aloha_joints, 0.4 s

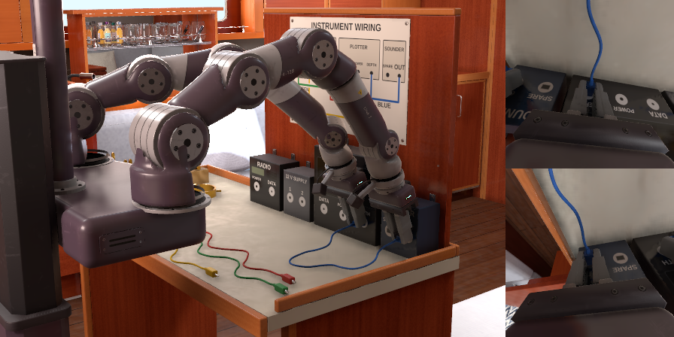R joints -1 58 7 77 0 18 2, 626 -176 899, 34 1 -94, -1 100 0, 16. L joints -25 68 2 62 -16 31 38, 623 -38 902, 35 0 -94, 0 100 0, 16. Torso joints 759. Base. Camera -498 -1219 1398, 56 80 -23, 82 -58 -1
[-0.436, 1.181, 0.029, 1.084, -0.284, 0.538, 0.660, 0.17, -0.025, 1.013, 0.119, 1.345, -0.009, 0.313, 0.027, 0.17, 0.759, 0.000, 0.000, 0.000]

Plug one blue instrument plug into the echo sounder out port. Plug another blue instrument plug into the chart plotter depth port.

[-0.439, 1.168, 0.037, 1.102, -0.297, 0.526, 0.675, 0.29, -0.022, 1.011, 0.119, 1.347, 0.019, 0.318, -0.007, 0.29, 0.759, 0.000, 0.000, 0.000]
